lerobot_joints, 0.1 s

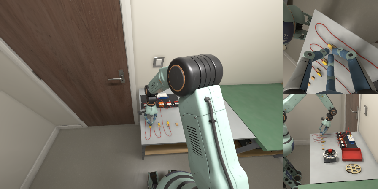R joints -14 36 104 5 58 11, 362 120 41, -42 0 -91, 91 -1 -42, 8, tips 0 -12 146, 11 6 147, -10 6 147. Torso joints 287. Base. Camera 51 205 688, 67 -4 -74, -6 -100 0
{"j1.pos": -13.8, "j2.pos": 35.5, "j3.pos": 103.8, "j4.pos": 5.0, "j5.pos": 58.2, "j6.pos": 11.1, "grip.pos": 6, "thumb_x.pos": 0.0, "thumb_y.pos": -12.2, "thumb_z.pos": 146.4, "index_x.pos": 10.7, "index_y.pos": 6.1, "index_z.pos": 146.9, "middle_x.pos": -10.0, "middle_y.pos": 5.8, "middle_z.pos": 147.1, "t1.pos": 287.4, "forward.pos": 0.0, "left.pos": 0.0, "turn_left.pos": 0.0}

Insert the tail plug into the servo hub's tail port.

{"j1.pos": -14.3, "j2.pos": 36.1, "j3.pos": 103.7, "j4.pos": 5.3, "j5.pos": 57.5, "j6.pos": 11.4, "grip.pos": 0, "thumb_x.pos": 0.0, "thumb_y.pos": -10.2, "thumb_z.pos": 146.4, "index_x.pos": 8.7, "index_y.pos": 5.1, "index_z.pos": 146.9, "middle_x.pos": -9.0, "middle_y.pos": 4.8, "middle_z.pos": 147.1, "t1.pos": 287.4, "forward.pos": 0.1, "left.pos": 0.0, "turn_left.pos": 0.0}
